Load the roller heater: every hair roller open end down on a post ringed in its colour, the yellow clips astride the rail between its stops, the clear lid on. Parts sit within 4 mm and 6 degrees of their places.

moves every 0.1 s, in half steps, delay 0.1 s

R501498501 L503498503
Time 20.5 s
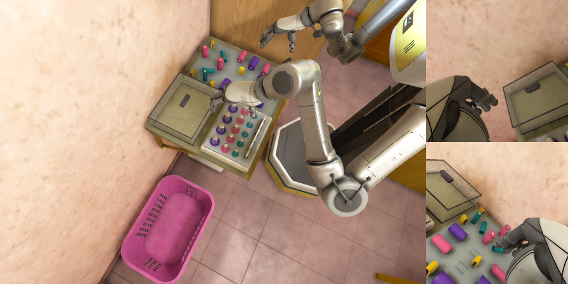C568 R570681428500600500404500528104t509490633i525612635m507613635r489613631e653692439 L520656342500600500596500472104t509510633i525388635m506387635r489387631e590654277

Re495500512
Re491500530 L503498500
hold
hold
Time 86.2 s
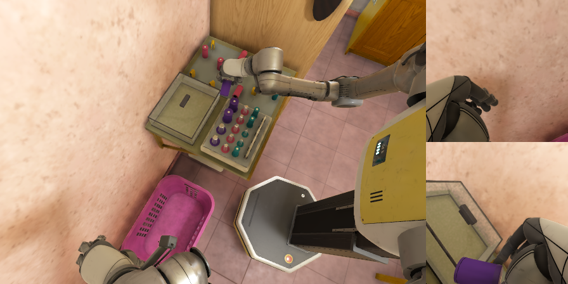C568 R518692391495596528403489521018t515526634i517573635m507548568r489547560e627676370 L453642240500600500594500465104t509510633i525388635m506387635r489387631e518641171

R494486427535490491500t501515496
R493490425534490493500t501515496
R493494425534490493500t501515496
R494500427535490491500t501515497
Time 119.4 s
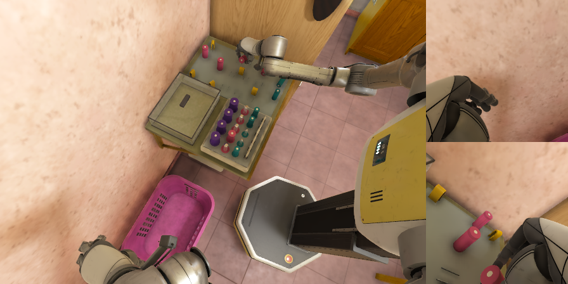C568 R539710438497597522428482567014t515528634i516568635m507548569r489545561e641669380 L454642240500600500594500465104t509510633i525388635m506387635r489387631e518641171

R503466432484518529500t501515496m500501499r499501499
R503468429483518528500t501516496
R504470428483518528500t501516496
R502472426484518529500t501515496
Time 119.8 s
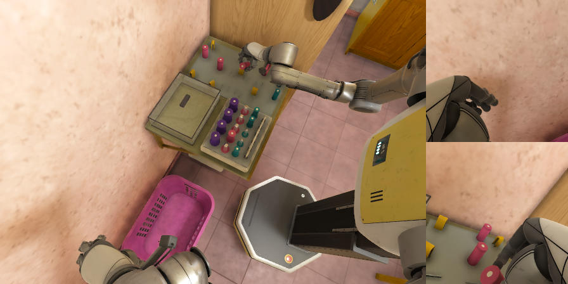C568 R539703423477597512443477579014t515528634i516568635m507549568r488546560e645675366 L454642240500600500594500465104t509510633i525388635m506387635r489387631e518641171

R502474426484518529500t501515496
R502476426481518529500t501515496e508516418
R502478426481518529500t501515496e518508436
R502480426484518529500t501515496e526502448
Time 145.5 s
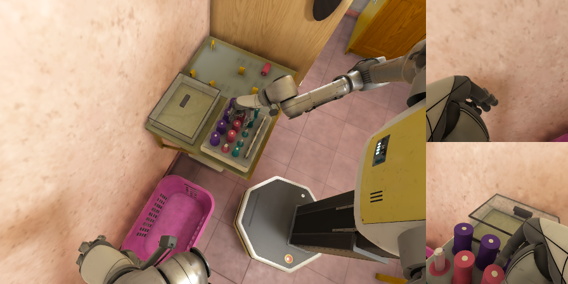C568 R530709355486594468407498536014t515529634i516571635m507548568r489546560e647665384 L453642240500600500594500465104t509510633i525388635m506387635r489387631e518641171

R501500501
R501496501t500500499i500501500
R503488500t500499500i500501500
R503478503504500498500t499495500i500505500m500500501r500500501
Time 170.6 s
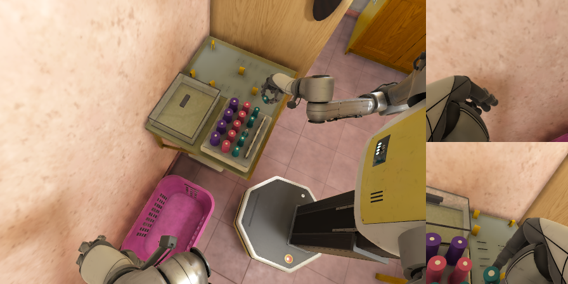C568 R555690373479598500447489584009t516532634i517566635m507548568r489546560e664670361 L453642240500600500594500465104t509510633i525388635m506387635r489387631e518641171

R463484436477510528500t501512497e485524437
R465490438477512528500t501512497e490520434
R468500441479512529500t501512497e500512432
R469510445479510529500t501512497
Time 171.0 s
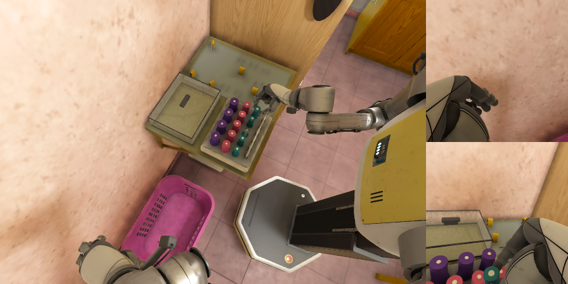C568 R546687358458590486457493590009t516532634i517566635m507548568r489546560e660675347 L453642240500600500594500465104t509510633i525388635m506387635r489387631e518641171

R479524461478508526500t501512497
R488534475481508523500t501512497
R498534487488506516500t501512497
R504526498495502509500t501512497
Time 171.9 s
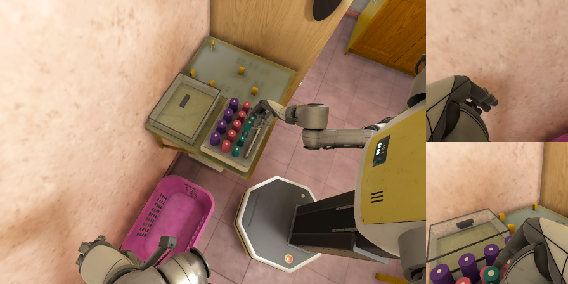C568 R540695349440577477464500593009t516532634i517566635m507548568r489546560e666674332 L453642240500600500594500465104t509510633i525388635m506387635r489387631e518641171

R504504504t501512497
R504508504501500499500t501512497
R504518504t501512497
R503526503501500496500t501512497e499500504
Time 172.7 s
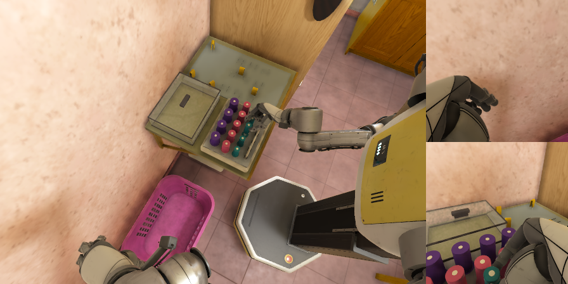C568 R541703350450584481464500593009t516532634i517566635m507548568r489546560e663675333 L454642240500600500594500465104t509510633i525388635m506387635r489387631e518641171

R496520499511500470500t501512497e445518536
R497518500510500474500t501512497e449516526
R500514500506500484500t501512497e469510510
R503508500t501513497
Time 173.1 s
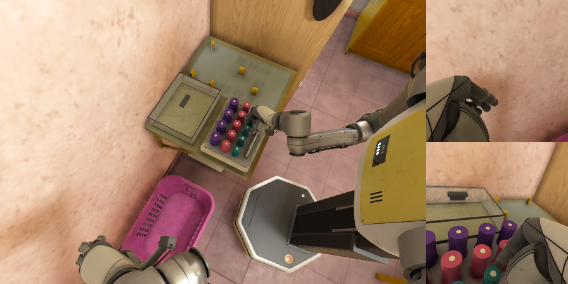C568 R540708350468594488464499593009t516532634i517566635m507548568r489546560e653679338 L453642240500600500594500465104t509510633i525388635m506387635r489387631e518641171

R503502500t501513497
Rt501512497
R503500503t501512496
Rt501512496
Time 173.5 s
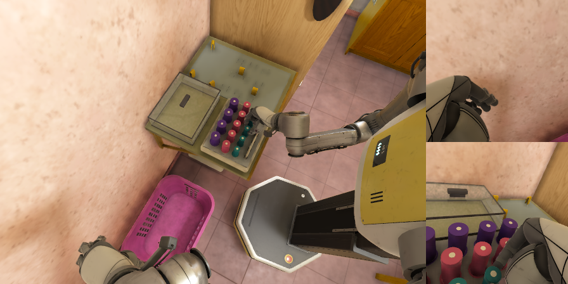C568 R540709350469594489464499593009t516532634i517566635m507548568r489546560e652680338 L454642240500600500594500465104t509510633i525388635m506387635r489387631e518641171

Rt501512496
Rt501512497
Rt501512497
Rt501512497
Rt501512497
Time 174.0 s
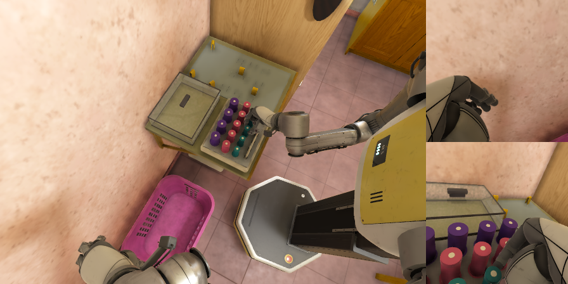C568 R540709350469594489464499593009t516532634i517566635m507548568r489546560e652679338 L453642240500600500594500465104t509510633i525388635m506387635r489387631e518641171

Rt501512497
Rt501512497
Rt501513497
R504500501t500506499i501494499
Rt500500499i500499500
Rt500499500i500501500
hold
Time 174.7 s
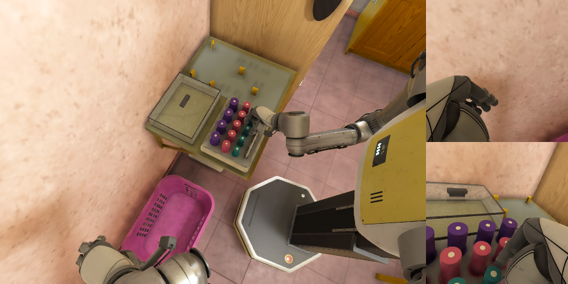C568 R540709350469594489464499593011t515531634i517567636m507548568r489546560e652679338 L453642240500600500594500465104t509510633i525388635m506387635r489387631e518641171

R501496501t500499500i500501500
R501490501
R503478503500502500500t500498500i500503500
R504466504501506499500i500502500e485504505
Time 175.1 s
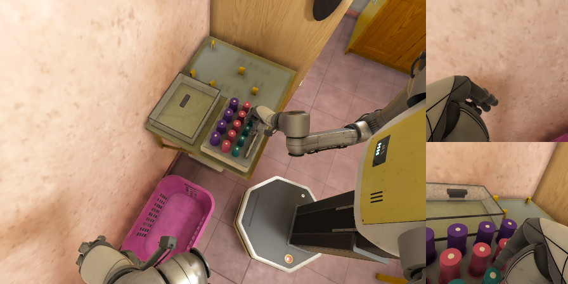C568 R540707350469594489464499593013t515529634i517568636m507548568r489546560e652679338 L453642240500600500594500465104t509510633i525388635m506387635r489387631e518641171

R508464521503514497500i500503500m500499503r500499503e476504527
R515468549504524496500m500497505r500499506e471504525
R522478574505532494500i500502500m500499507r500499506e471504511
R525488588507536493500r500499506e473504508
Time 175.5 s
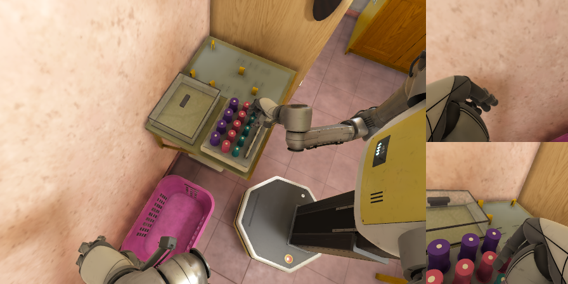C568 R542700357470595495477498597014t515528634i517572636m507546572r489545565e648680342 L453642240500600500594500465104t509510633i525388635m506387635r489387631e518641171

R527500595508536491500m500500503r500499505e475504510
R525508597508536491500m500500502e475504512
R525518597507536493500m500500502e475502515
R525524597507536493500m500500502e475502518
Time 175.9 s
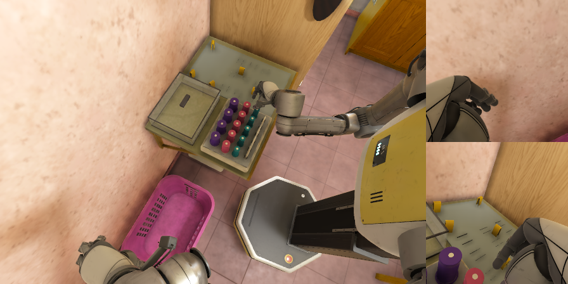C568 R548701378476597507504494600015t515528634i517573636m507546576r489544571e643681344 L453642240500600500594500465104t509510633i525388635m506387635r489387631e518641171

R525530594507536493500m500500502e472502518
R525538591508536491500m500500502e471502517
R522548583508534491500m500501502e467502516
R519556571507532493500e465502511
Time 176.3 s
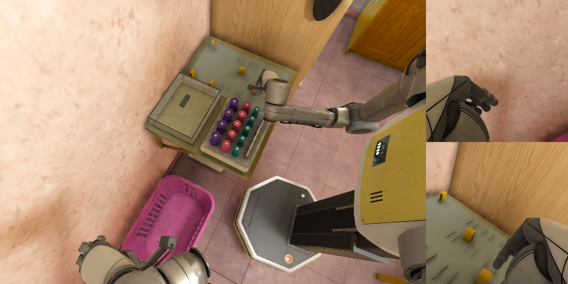C568 R553709399485597517529488595015t515528634i517573636m507546579r489544571e638681347 L453642240500600500594500465104t509510633i525388635m506387635r489387631e518641171

R514558550507528495500e466502504
R510554528507522495500e472502498
R506542511503514497500
R503530503
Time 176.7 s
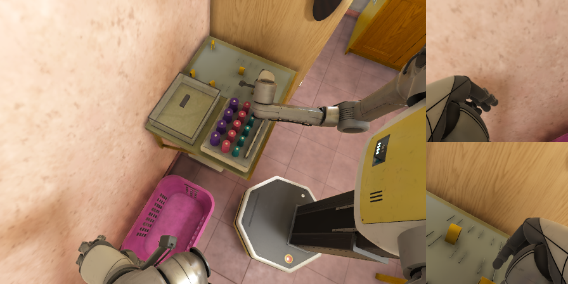C568 R555721408493597523546483587016t515528634i517573636m507547580r489544571e632682348 L453642240500600500594500465104t509510633i525388635m506387635r489387631e518641171

R501522501
R501516501
R503510500
hold
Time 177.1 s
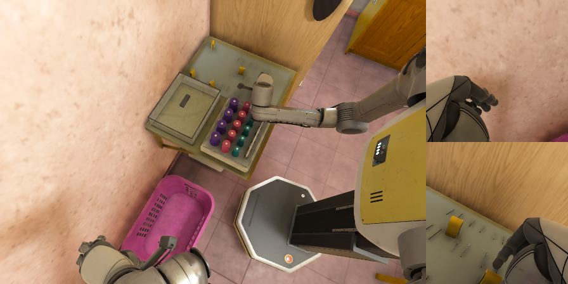C568 R556725408493597523547483586016t515528634i517573636m507547580r489544571e631682348 L453642240500600500594500465104t509510633i525388635m506387635r489387631e518641171

hold
hold
R501502501t501503500i500496500
R500504500t501504500i500495500
R500504500t501504500i500494500
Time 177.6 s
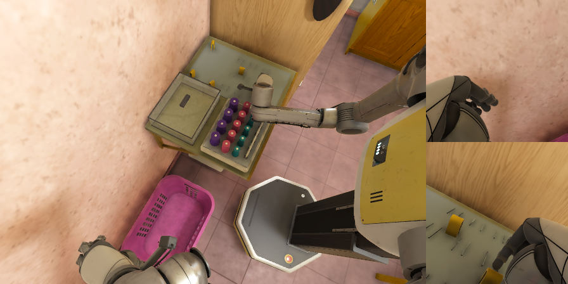C568 R555726408493597523547483587013t515530634i517571636m507547580r489544571e631682348 L453642240500600500594500465104t509510633i525388635m506387635r489387631e518641171

Rt500503501i500494500
Rt500503501i500494500
Rt501504500i501494500
R503500500t500503499i500497499
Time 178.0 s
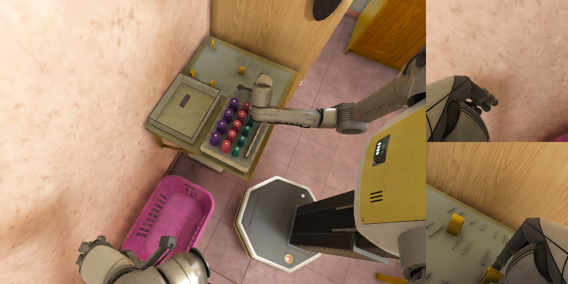C568 R555726408493597523547483587006t516533635i517565636m507547580r489544571e630682347 L453642240500600500594500465104t509510633i525388635m506387635r489387631e518641171

R503500500t501507498i501493498m500500499
R503492500t501512497i502489496m500500496r500500497
R501482499500498500500t501514496i502487495
R503472494500486500500t501514495m500500497r500500497
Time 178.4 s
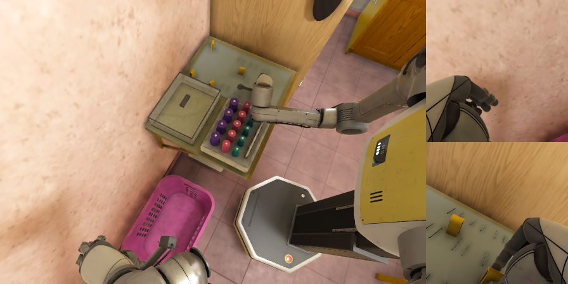C568 R555725408493597523547483587005t516534635i517563636m507547577r489544569e631682347 L453642240500600500594500465104t509510633i525388635m506387635r489387631e518641171

R504464490500472500500t501515496i502487496m500500497r500500497
R506460481501466501500t501515496m500500497r500500497e552490520
R506458470501462501500t501515496m500500497r500500497e557488520
R506458464500460500500t501515496i502486495m500500497r500501497e555486517
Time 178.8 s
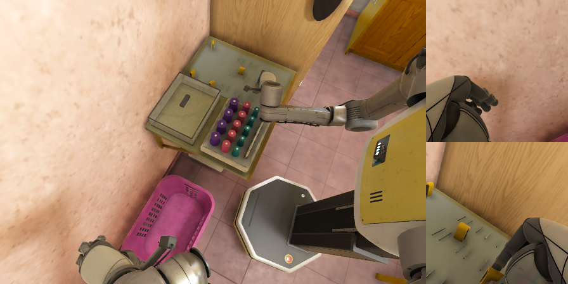C568 R555717405488597522528482594004t516535634i517563636m507547574r489544565e638681350 L453642240500600500594500465104t509510633i525388635m506387635r489387631e518641171

R507460463500462500500t501514496m500500497r500501497e553484516
R505462462500462500500t501514496m500500497r500501497e552482518
R505464459499462501500t501515495m500500497e549482521
R507466457499462501500t501515496m500501498r500501499e548480522
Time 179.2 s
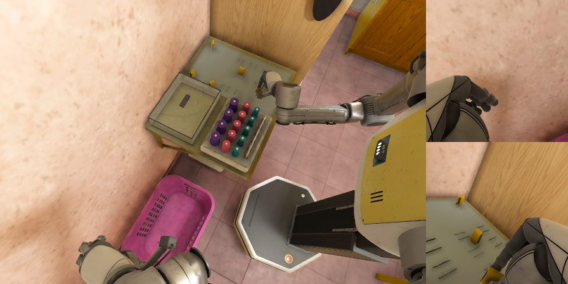C568 R556709396483597518499482598004t516534635i517563636m507548570r489545561e651677353 L453642240500600500594500465104t509510633i525388635m506387635r489387631e518641171

R507468457500462500500t501515496m500501498r499502499e545478525
R505468456500462500500t501514496e541474527
R505470456497462500500t501515495e539474528
R505474456497462500500t501515495e537472531
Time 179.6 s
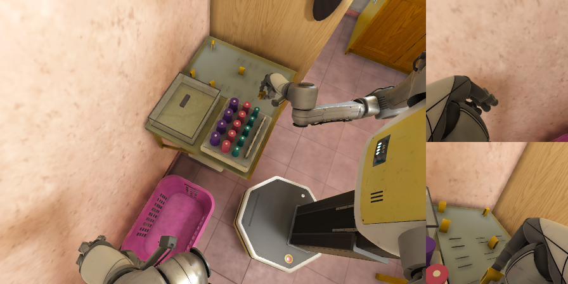C568 R557701386479597512470482594005t516534635i517563636m507549568r489547560e661672358 L453642240500600500594500465104t509510633i525388635m506387635r489387631e518641171

R505474453499462501500t501515496e534472534
R505476453499462501500t501514496
R505480453499462501500t501515496
R505484453499462501500t501515496
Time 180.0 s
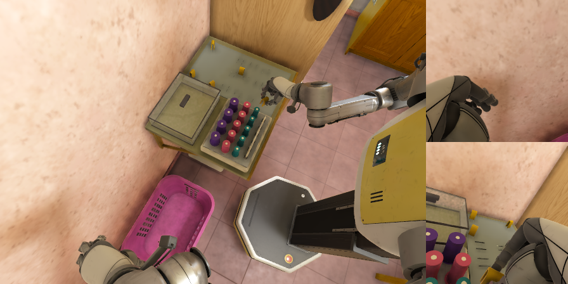C568 R557696375476597505445482581005t516534635i517562636m507549568r488547560e669666365 L453642240500600500594500465104t509510633i525388635m506387635r489387631e518641171

R504490455499460501500t501515496
R504500457500460500500t501515496e518462546
R505510462499462499500t501515495e513462548
R503524473497464500500t501515495e510464545
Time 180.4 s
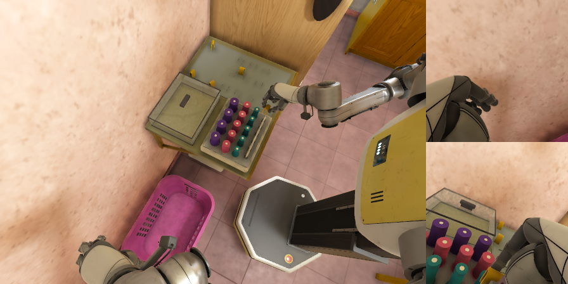C568 R558695364476597498423482562005t516534635i517563636m507549568r488547560e674659373 L453642240500600500594500465104t509510633i525388635m506387635r489387631e518641171

R502534483499466501500t501515495e507468542
R502532491499478501500t501515496
R503526500499490501500t501515496
R501514501t501515496
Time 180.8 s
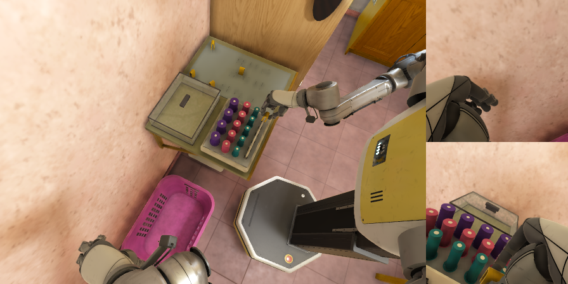C568 R558701361477597493412483545005t516534635i517563636m507549568r488547560e676653380 L453642241500600500594500465104t509510633i525388635m506387635r489387631e518641171

R501504501t501515496
Rt501515496
Rt501515496
Rt501515495
Rt501515495
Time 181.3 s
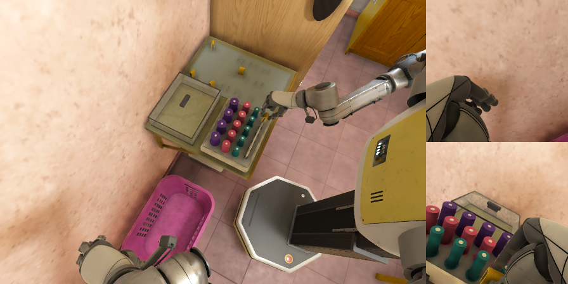C568 R558703361477597492412482544005t516534635i517563636m507549568r488547560e676653380 L453642240500600500594500465104t509510633i525388635m506387635r489387631e518641171

Rt501515495
R500498500t501515496
Rt501515496
Rt501515496
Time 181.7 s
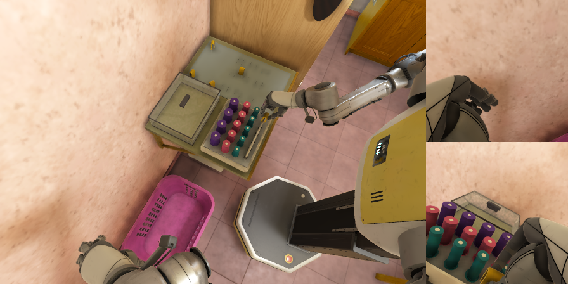C568 R558703361477597492412482544005t516534635i517563636m507549568r488547560e676653380 L454642240500600500594500465104t509510633i525388635m506387635r489387631e518641171

Rt501515496
Rt501515496
R501500499t501515496e502510483
Rt501515495e511524450
Rt501515495e514534426
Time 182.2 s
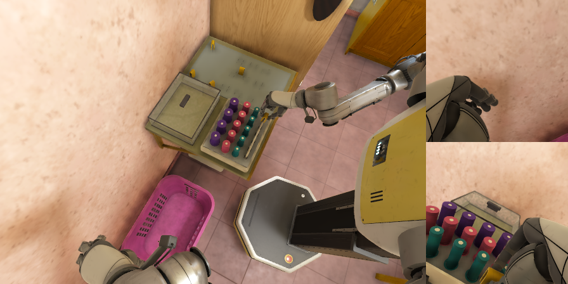C568 R558703361477597492412482544005t516534635i517563636m507549568r488547560e676654379 L453642241500600500594500465104t509510633i525388635m506387635r489387631e518641171

Rt501515495e513536417
Rt501515496e508536412
Rt501515496e502534412
Rt501515496e497524435
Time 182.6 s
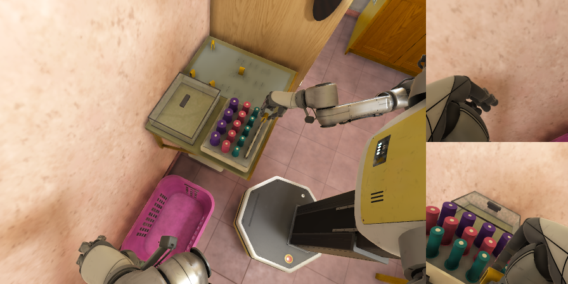C568 R558703361477597492412483544005t516534635i517563636m507549568r488547560e679661362 L454642240500600500594500465104t509510633i525388635m506387635r489387631e518641171

Rt501515496
Rt501515496
Rt501515496
Rt501515495
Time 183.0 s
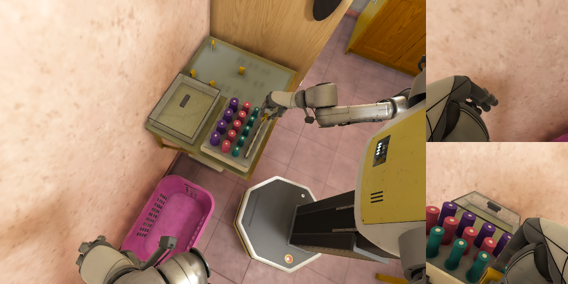C568 R558703361477597492412482544005t516534635i517563636m507549568r488547560e679664353 L453642240500600500594500465104t509510633i525388635m506387635r489387631e518641171

Rt501515495
R506500500500502500500t501515495
R507504501501504499500t501515496
R506514503501504499500t501515496
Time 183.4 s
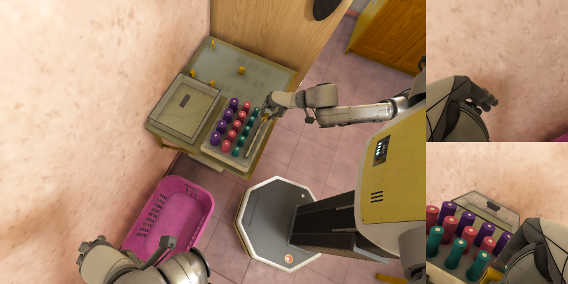C568 R558703361477597493413483545005t516534634i517563636m507549568r488547560e680664353 L453642240500600500594500465104t509510633i525388635m506387635r489387631e518641171

R503522500t501515496
R503526500t501515496i502487496
R501528501t501515496
R501528501t501515495
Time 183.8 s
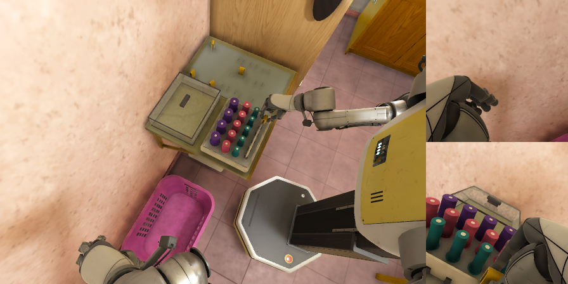C568 R558708361477597493413483546005t516535635i517563636m507549568r488547560e680665350 L453642240500600500594500465104t509510633i525388635m506387635r489387631e518641171

R503524500t501514495i502486495
R503518500t501514496
R503514500t501514496
Rt501514496
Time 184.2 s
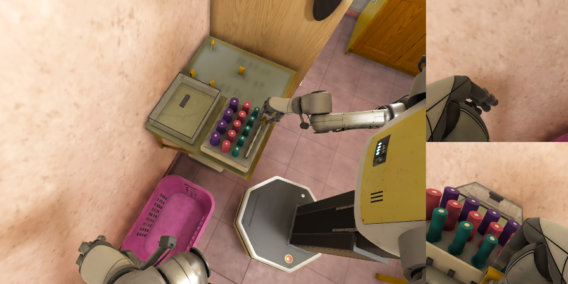C568 R558713361477597493413483546005t516535634i517563636m507549568r488547560e679665348 L453642240500600500594500465104t509510633i525388635m506387635r489387631e518641171

R503502500t501514496
Rt501514496
Rt501514496
Rt501512497i502488496
Rt500505499i501495499
R504500498t500499500i500501500
R507502498
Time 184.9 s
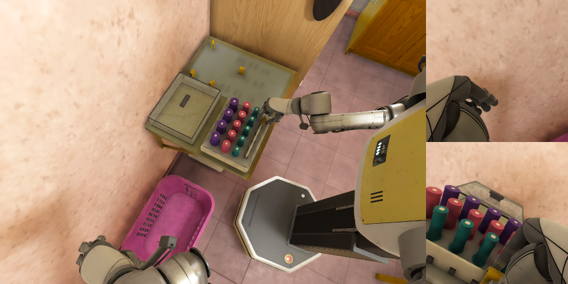C568 R558714361477597493413483546005t516535635i517564636m507549568r488547560e679665347 L453642240500600500594500465104t509510633i525388635m506387635r489387631e518641171

R507500498t500499500
R506494500t500499500i500499499
R506486500t500497500i500500499
R501474501499500499500t499494500i499504499m500500502r500499502
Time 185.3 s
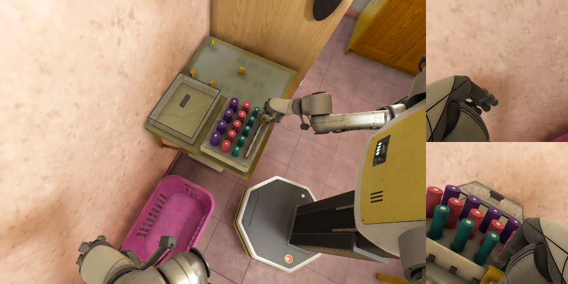C568 R559714361477597493413483546008t516534634i517567637m507549568r488547560e680665347 L453642240500600500594500465104t509510633i525388635m506387635r489387631e518641171

R499462504500498497500i499506499m500499505r500499505
R494448519500496497500t500498500i500505499m500497506r500499506
R485436535501494496500i500501500m499499507r500499506
R473438556503492494500r501499505
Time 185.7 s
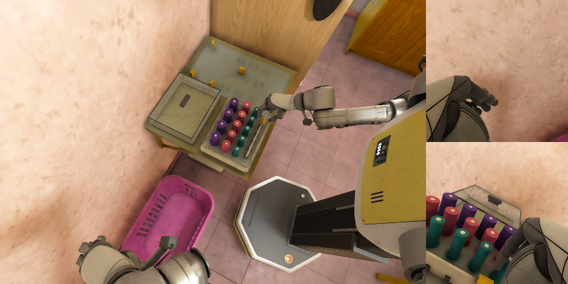C568 R558706362479597493412484545015t515528634i516573635m507547572r488546565e679664353 L454642240500600500594500465104t509510633i525388635m506387635r489387631e518641171

R466450575504492496500m500501505r501498504
R463466585504494496500m500500502
R460478588506494497500m500500502r500499502
R459488590508494497500m500500502
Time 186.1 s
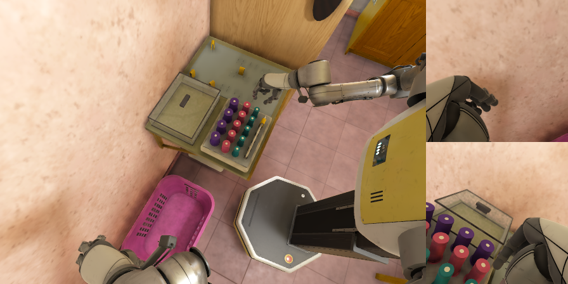C568 R551695378483598494409487540014t515529634i516573636m507547578r489544570e670660375 L453642241500600500594500465104t509510633i525388635m506387635r489387631e518641171

R459496590510494498500e455470573
R460502588511496500500e459474560
R460506588514496499500
R460510588514496499500
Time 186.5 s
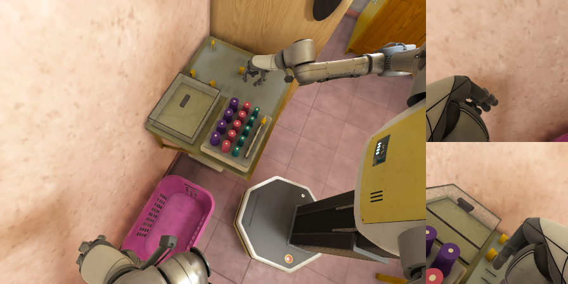C568 R542695398485599500407486535014t515529634i516573636m507546580r489543572e661654391 L453642240500600500594500465104t509510633i525388635m506387635r489387631e518641171

R460514588513496501500
R460518585513496501500
R461520584514496499500
R461522584514496499500
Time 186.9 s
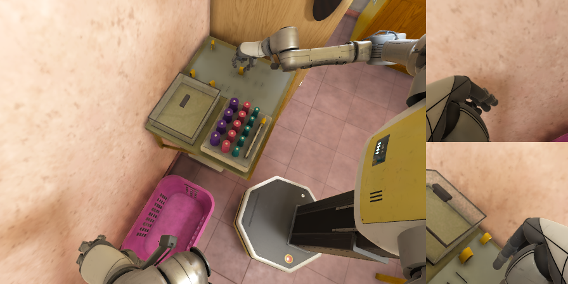C568 R532698418486599509406484530014t515529634i516573636m507547580r489543572e651650400 L454642241500600500594500465104t509510633i525388635m506387635r489387631e518641171

R461524584514496499500
R463526582514496499500
R463528582516496501500
R461532581517496502500
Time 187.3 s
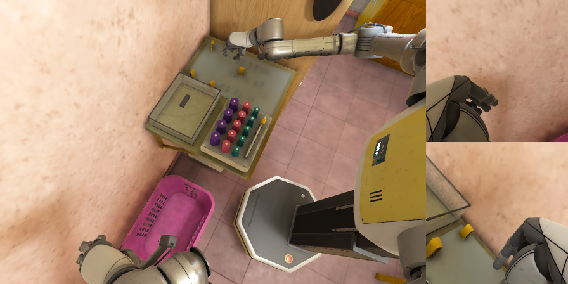C568 R523703438487597518405482525014t515529634i516573636m507547580r489543572e640648405 L454642241500600500594500465104t509510633i525388635m506387635r489387631e518641171

R462534579519496503500
R464538578519496503500
R464540575521494503500
R466542569523494505500
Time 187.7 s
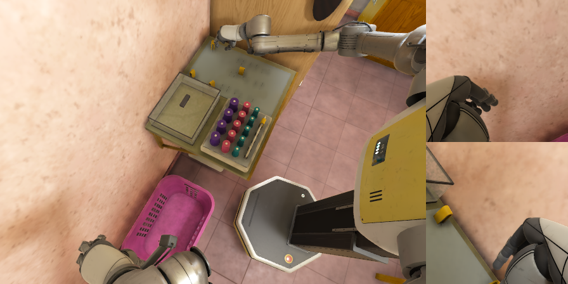C568 R515711457485594529405478520014t515529634i516573636m507547580r489543572e626649406 L454642241500600500594500465104t509510633i525388635m506387635r489387631e518641171

R469544564524496506500
R477540549521496506500
R484536532519496503500
R491530516516496504500
